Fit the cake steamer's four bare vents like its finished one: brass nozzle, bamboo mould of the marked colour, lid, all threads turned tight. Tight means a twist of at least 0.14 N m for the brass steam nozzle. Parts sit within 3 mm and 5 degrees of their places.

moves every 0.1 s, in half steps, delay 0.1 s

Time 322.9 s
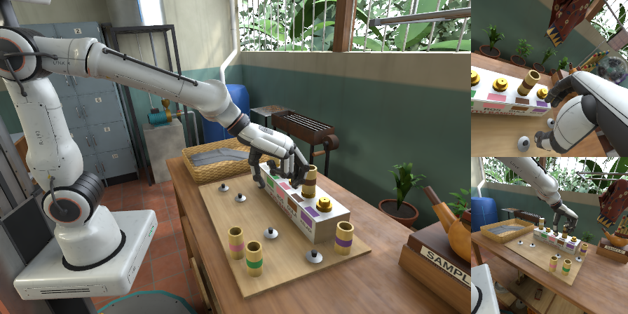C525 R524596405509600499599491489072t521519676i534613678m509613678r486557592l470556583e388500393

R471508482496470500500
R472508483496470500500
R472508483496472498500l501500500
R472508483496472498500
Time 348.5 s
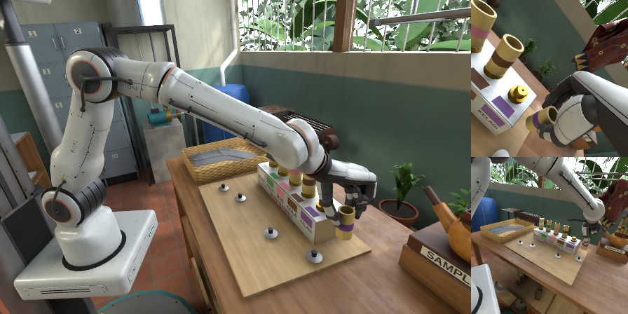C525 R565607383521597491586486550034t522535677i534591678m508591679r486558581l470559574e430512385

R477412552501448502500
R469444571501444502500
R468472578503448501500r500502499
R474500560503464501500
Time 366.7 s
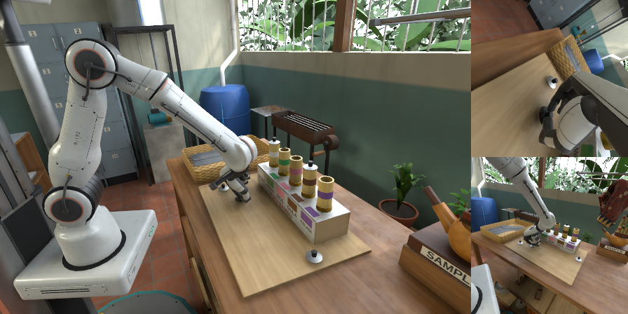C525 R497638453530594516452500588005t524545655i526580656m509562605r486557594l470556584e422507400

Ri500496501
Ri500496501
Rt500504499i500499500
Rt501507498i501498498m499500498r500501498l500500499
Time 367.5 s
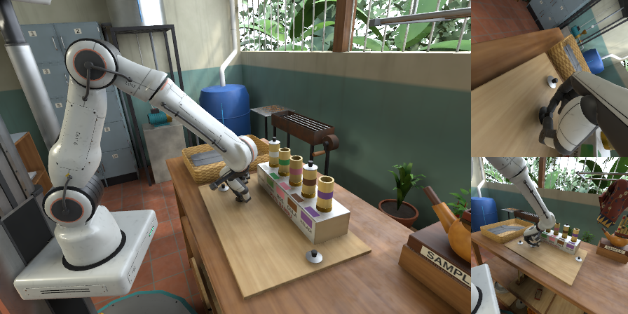C525 R497638453530594516452500588002t524545654i527577656m509561601r486557590l470556581e422507400

R497498499r500500496
R499486498i500495498m500500496r500501496l500501497
R502466499m500500496r499501496l500501497
R508438502t501504498i500497498m500500496r499501496l500501497
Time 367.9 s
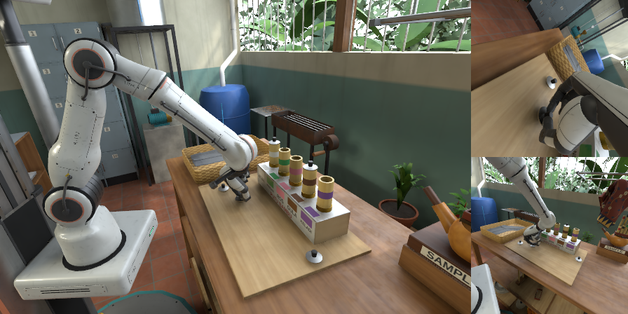C525 R497636453530594516452500588002t524546655i526577656m509561595r486557585l470557577e421507400

R518418504t500503499i500498499m500501497r499501497
R535404505i501497499m500502499r500502499l500501499
R551396508t501504498i501496498
R564398512t501505498i501495497m500501499r500502499
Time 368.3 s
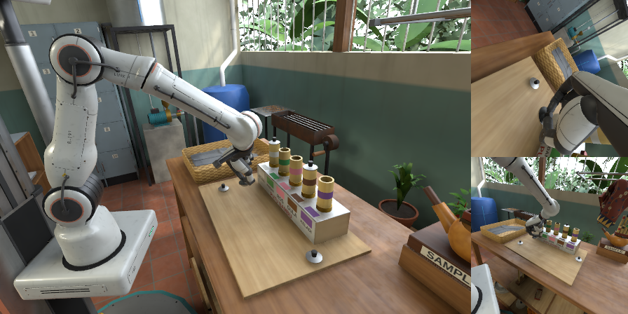C525 R503617454530594516452500588003t524546655i526578657m509563592r486559582l469558574e416505399

R572404514i501494497m500501498r499502498l500500499
R578412516t501506498
R583412517i501494497l500501499
R581420517m500500499r500501499
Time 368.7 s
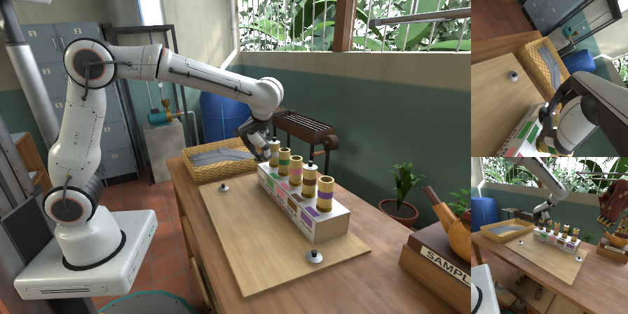C525 R520597457529594516452500588003t524546655i526578656m509564590r485560580l469559573e422507400

R574432513
R571452512
R567476513
R543508508
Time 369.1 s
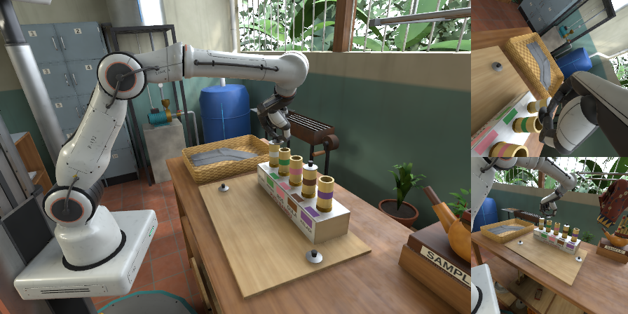C525 R536584461529595516452500588003t524546655i526578656m509564589r486561580l469560573e435515403

R521528504
R504524500
hold
hold
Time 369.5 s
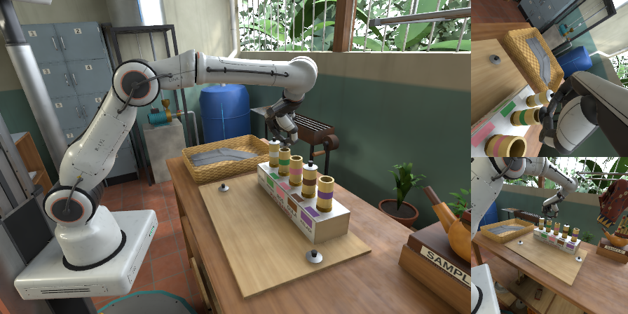C525 R541588462529594516452500588003t524546655i526578656m509564589r486561580l469560573e441519404

R499498498
R499500498
R497504499
R495508498
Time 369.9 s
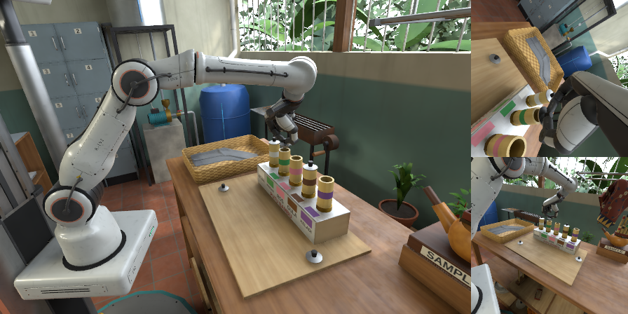C525 R541589462530594516452500588003t524546655i526578656m509564589r486561580l469560573e441519404

R495514498
R495518498t500505498i501495498r500500499l501500499
R497516499t500503499i500497499l501499500
R497510499m500500502r500499501l501499501
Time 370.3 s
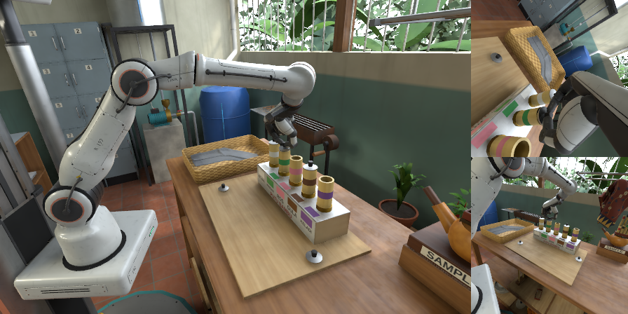C525 R540592462530594516452500588003t524546655i526578656m509564589r486561580l469560572e441519404

R496504498m500499504r500499503l501499503
Rm500499504r500499503l501499503
Rm500499503r500499503
hold
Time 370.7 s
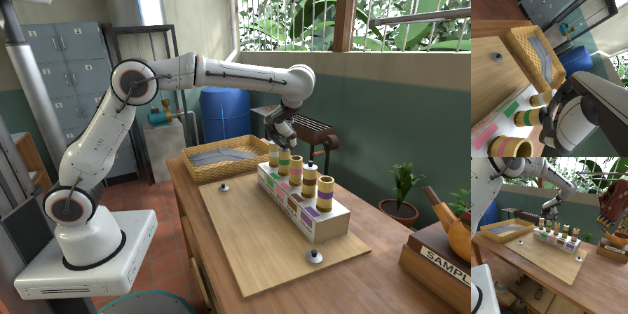C525 R540593462530594516452500588003t524546655i526578657m509563593r486560583l469558575e441519404

R499500498
hold
Rt500502499i500498499
Rt500501500i500500501
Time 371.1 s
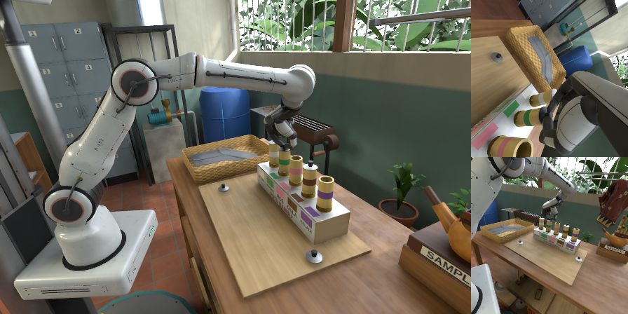C525 R540593462530594516452500588003t524546655i526578657m509562594r486559584l469558576e441519404

R498498497500502500500t500499500i500501500
Rt500498500i500502500
R497490499t500498500i500503500
R496478500t500497500i499503500
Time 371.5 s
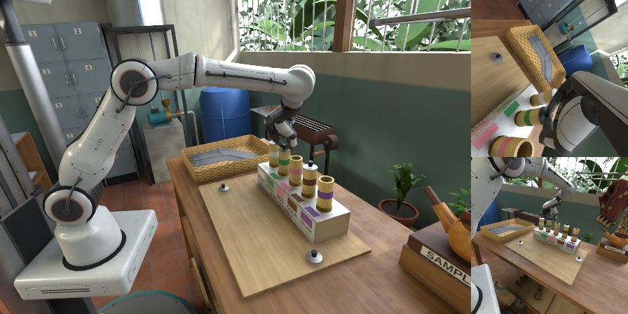C525 R540593462529594515453500588006t524544655i526580657m509562594r486559584l469558576e441519404

R480470502502498499500t500493500i498511500m500500503r500499503l500499502
R459474505t500489500i498516500m500499507l500498506
R438496508t497487506i498518500m500500507
R422528512501500502500t499492503m499500507r500500503l501499506
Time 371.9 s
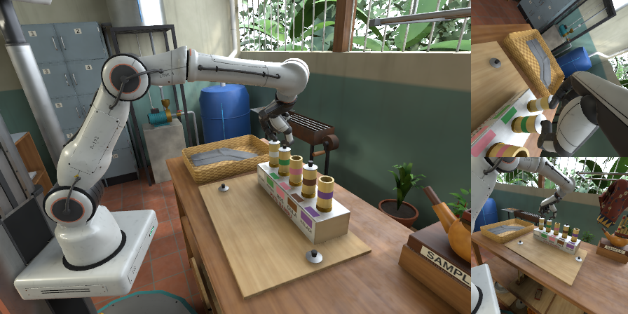C525 R534589463530594517452500588021t524535655i524593657m509561599r486558587l469556580e437516403

R414554514t500498499m499500505l501500502
R409566514502498503500t501502495r500500503l501500502
R407570514504498502500t501502497r500500503l501500502
R408570513504498502500
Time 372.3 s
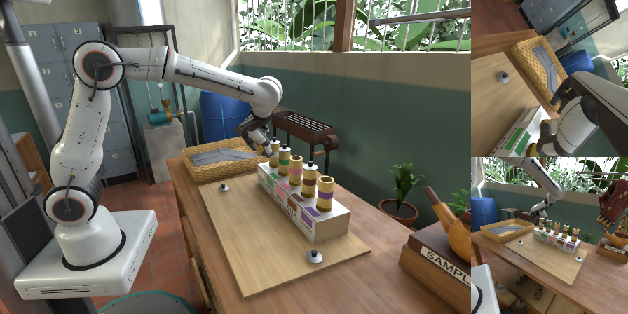C525 R515601467529594517452498588029t523531655i523602657m508561605r486558590l470556583e424509402

R407570514r500500503l500500501
R409570514504498502500r500499502
R409570514
R413568512502500503500
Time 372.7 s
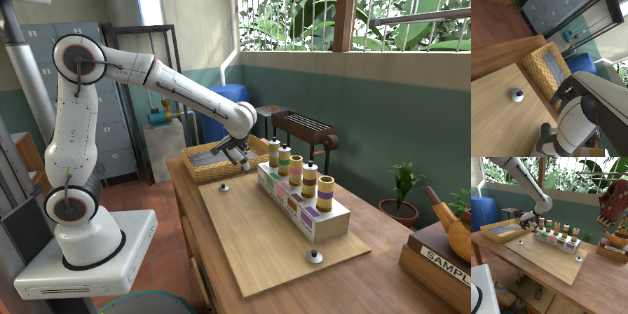C525 R496618470528594520452496587028t523532655i523602657m508561605r486557593l470556585e415505402

R427554509502500503500
R444540506
R470520503
R487508501
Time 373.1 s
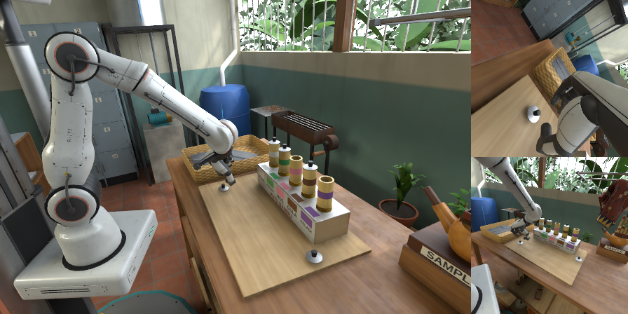C525 R481629473527594520452495587028t524532655i523602657m508561605r486557593l470556585e410504402

hold
hold
hold
R499508498t500504500i500495500
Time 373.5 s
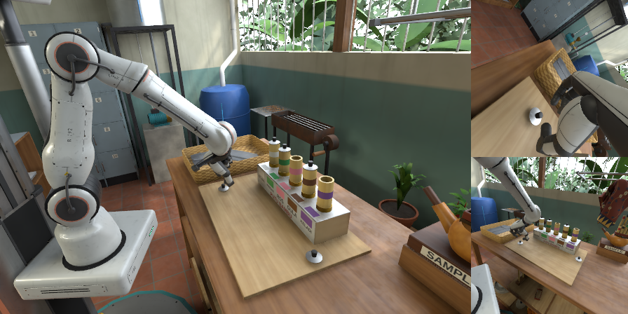C525 R481629473526594520452495587028t524532655i523602657m508561605r486557593l470556585e410504402

R497520499
R497528499503500501500t500505500
R497532499t501505500i501494500
R499526498
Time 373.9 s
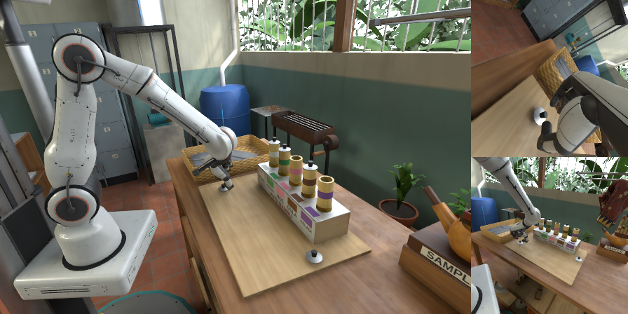C525 R480634473526594521452494587022t524536655i524597657m508561605r486557593l470556585e413504403

R499518498i501494500
R499508498t500502499i501494499
Ri501494500
Rt500502500i500494500
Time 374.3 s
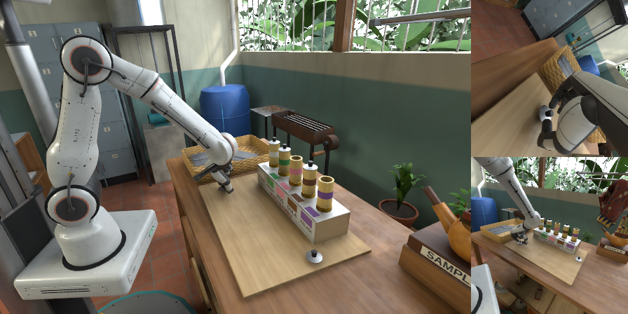C525 R480638473526594521452493587014t524540654i525590657m508561605r486557593l470556585e416506405

Rt500503500i500495500
Rt500504500i500494499
Rt500504500i501494499
Rt500504500i501494500
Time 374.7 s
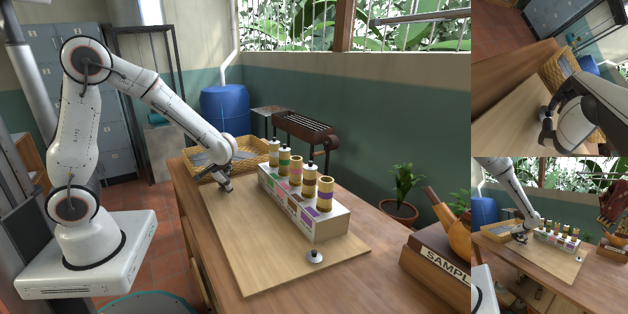C525 R480638473526594521452493587008t524544654i525584657m509561605r486557593l470556585e416506404

Rt500504500i501495500
Rt500504500i500495500
Rt500499500i500499499
Rt500501499i500497498m500501500r500500499l501500499
Rt501504498i501495497m500500496r500500496l501500496
Rt501505498i501494497m500500495
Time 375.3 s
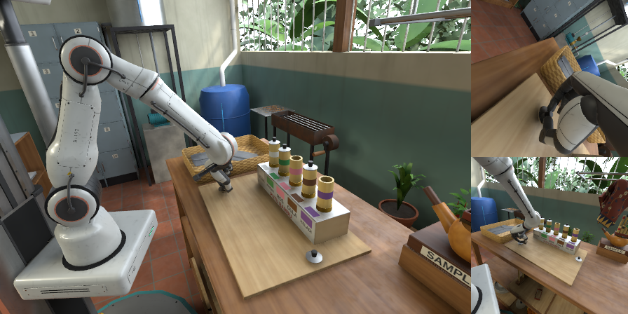C525 R480638473526594521452493587003t524546654i526580657m509561605r486557593l470556585e416506404

Ri501495498m500500495r500500496l501501496
Rt501506498i501494498m500500495r500500496l501501496
Rt501505499i501495499m500500496r500500496
Rt501506499i501494498m500500496r499501496l500501497
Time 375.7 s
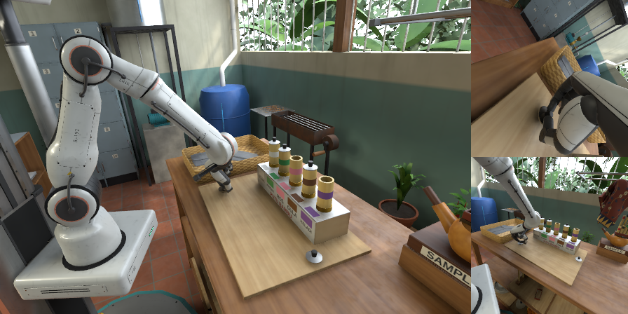C525 R480638473526594521452493587002t524547654i526579656m509562598r486557588l470556580e416506404

Rm500500496r499501496l500501497
R499498498m500500496r499501496l500501497
R501482497m500500496r500501496l500501497
R502462496t500504498i500495498m500501497l500501497
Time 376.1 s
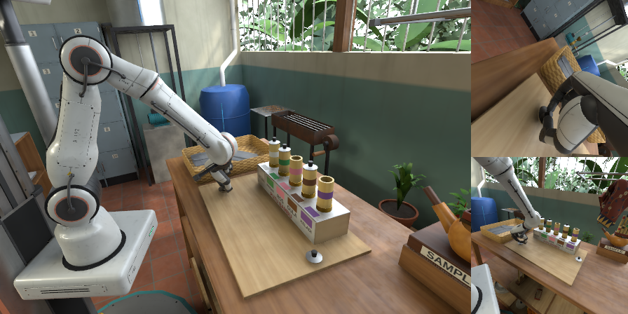C525 R480638473526594521452493587001t525548654i526579657m509562593r486558583l470558576e416506404

R512438493500502500500i500496498r500502498
R524422489500506500500t500502499i500498499m500502500r499502499
R545412479498512501500t500503499i500497498m500501501r499502501l501500501
R565410468499518503500i501496498
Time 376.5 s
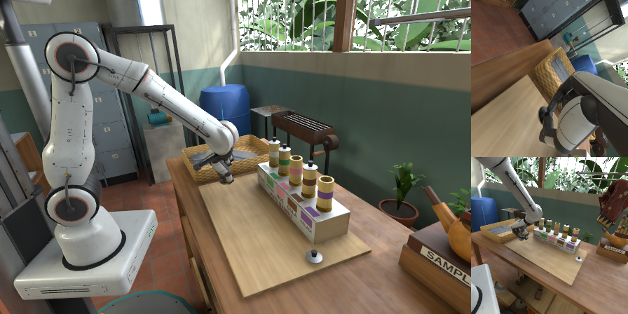C525 R483626472527594521453493588002t524547654i526579657m509563590r486559580l469559573e410503401

R581418461499522503500t501504499r500501500
R588430457498522501500t501505498i501495497m500500499l500500499
R593436457500522500500i501494497r500501498
R598438454500524500500t500506498
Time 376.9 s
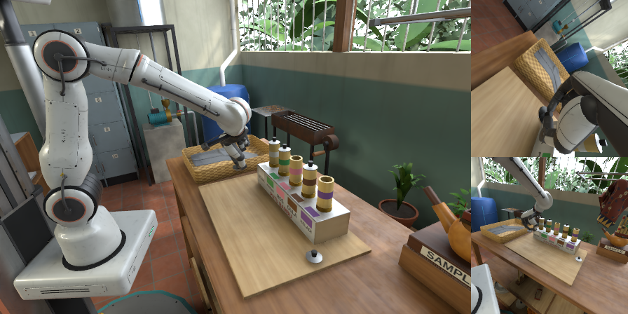C525 R500608464528595516467493594003t525547654i526579657m509563591r486560581l469559574e408503399

R598442454499526498500i501493497m500501499
R598442454499526498500
R598442454498524497500
R596444455500520496500
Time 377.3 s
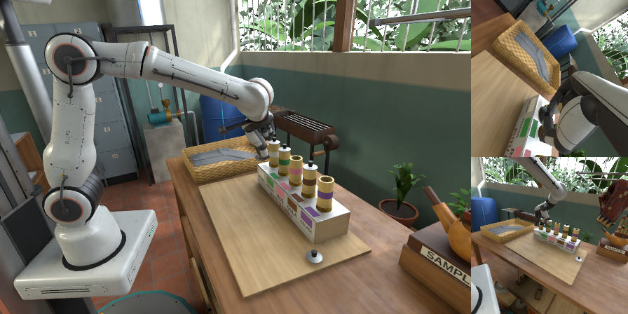C525 R522595454530595511485493599003t524548654i526579657m509564589r486561580l469559573e415505398

R594450456500518496500
R588464457500516496500
R563494469500512496500
R534518483
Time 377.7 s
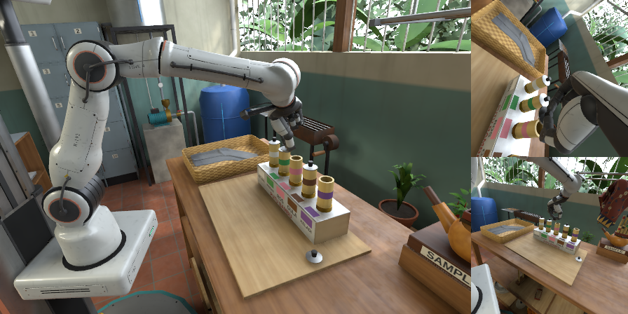C525 R543585444532595507498494600003t524548654i526579657m509564589r486561580l469559573e426509396

R512518493
R502506499501502497500i501495498l500501499
R497500499t501504499i501497499l501500500
R497498499499500498500t501503499m500499502r500499502l501499502
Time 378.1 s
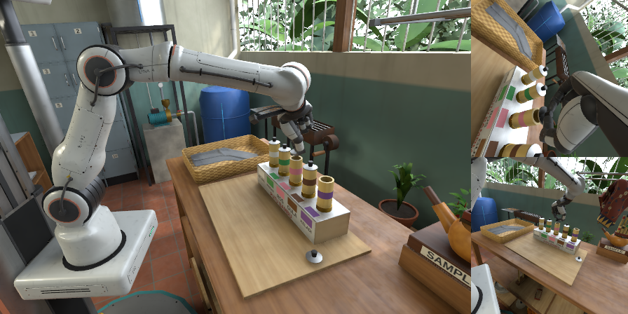C525 R548588442533594506501493600003t524548654i526579657m509564589r486561580l469559572e429511396

Rm500499504r500499503
Rm500499504r500499503l501499503
R497504499t500503499m500499503r500499502
R498510501
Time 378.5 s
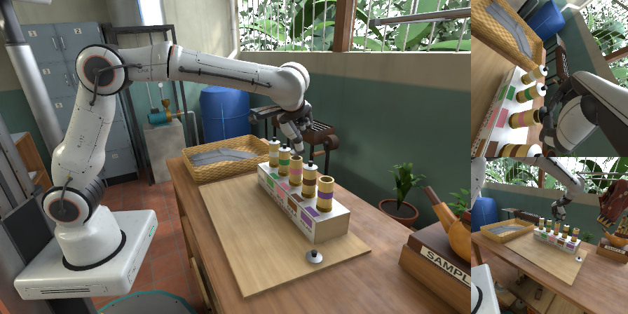C525 R548588442533594505501494600003t525547655i526579657m509563593r486560582l469558575e429511396

R498518501
R497520502
R497518499
R497512499
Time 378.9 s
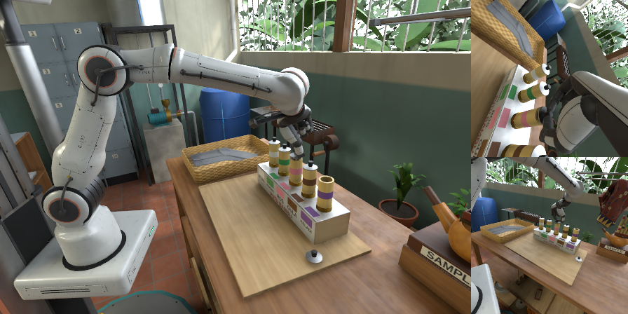C525 R548592443533594505501494600002t524547655i526579657m509562594r486559583l469558576e430511396

hold
R497500499
Rm500500501r500500501l501500501
R499500498
hold
Rt500501500i500499500m500500499r500500499l500500499
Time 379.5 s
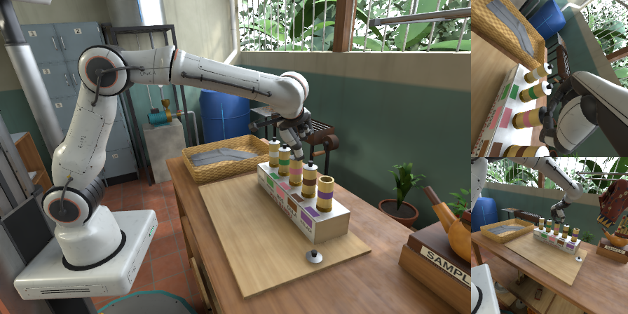C525 R548593443533594506501494600002t524547655i526579657m509562595r486559584l470558577e430511397

Rt500499500i500501500
R497500499500502500500t500498500i500502500
R497498499t500498500i500502500
R496484498t500497500i499503500
R499466494t500494501i499507500m500500502r500500502l500500502
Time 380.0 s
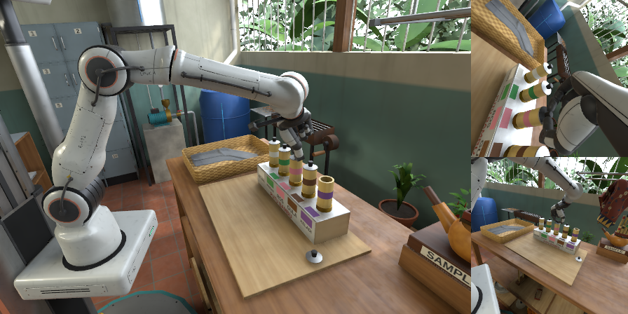C525 R547593443533594505502494600005t524545655i526581657m509562594r486559583l469558576e430511397

R498450485504510502500t500490501i498513499m500499506r500500504
R498446471509526508500t499487502i498516499m500500508r500500505
R498456451514546513500t499490503i498513500m500500508r499501505l500500502
R498472435516560516500t499496500i499508500m500500505r500500503l500500502
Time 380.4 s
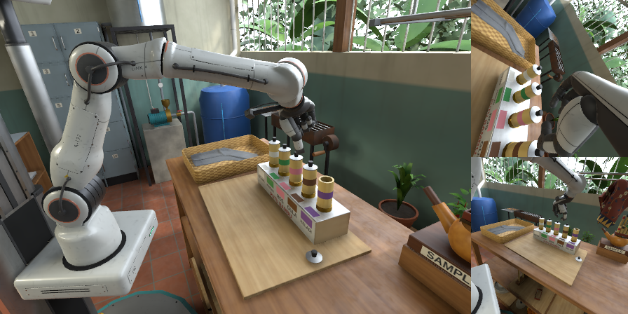C525 R547583438530595505516489598025t523533656i524596656m509562601r486559588l469558578e427509395

R499486429516568516500t500500498m500500503r500500503l500500502
R498498432515572514500m500500502l501500502
R498508435514574513500r500499502l501500502
R497512442511568512500r500499502l501500502
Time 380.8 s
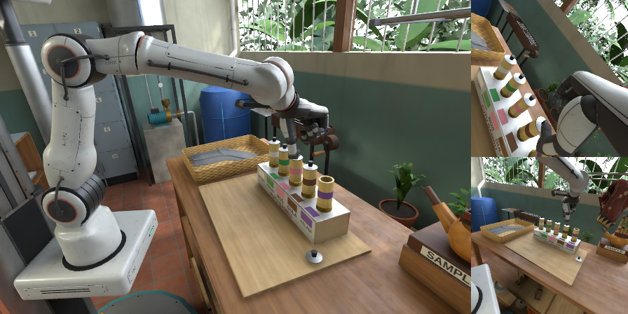C525 R547582423520598505565484575029t523531655i523602656m509562605r486559591l469557580e416505393

R497512449508564509500l500500502
R499510457506556506500r500499502l500499502
R497510463505550504500r500499501
R495512464504546502500
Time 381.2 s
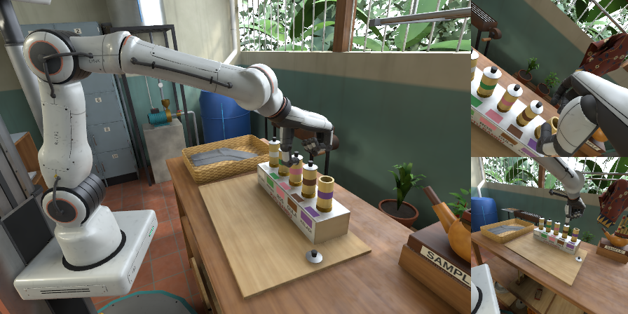C525 R546585412514599505594485532029t523531655i523602656m509562605r486557594l469557583e408502393

R496510468503544501500l501499501
R497508470503542501500
R497508470503542501500l501499501
R497510470503540501500
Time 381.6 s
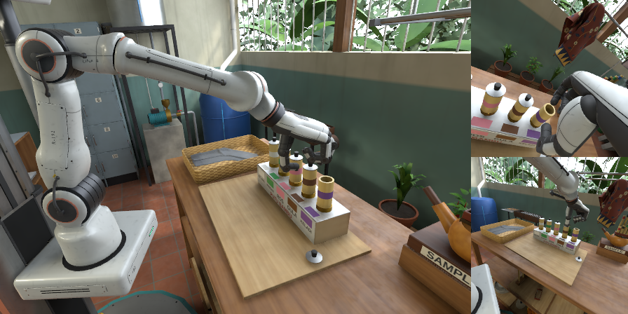C525 R546587405514599505599486503029t523531655i523602656m509562605r486557594l470556584e405502393

R497510470503540501500
R497510470502542499500
R497512467503544498500
R495514464505548497500
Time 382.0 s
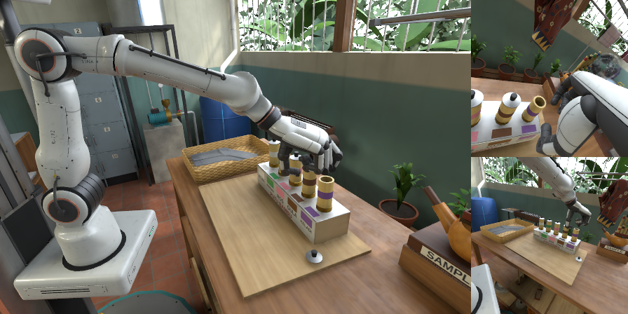C525 R546590399516599505595486471029t523531655i523602656m509562605r486557594l470555584e404501394

R496516461507552496500
R496520456510558494500
R495528450512564493500
R493538447516570491500
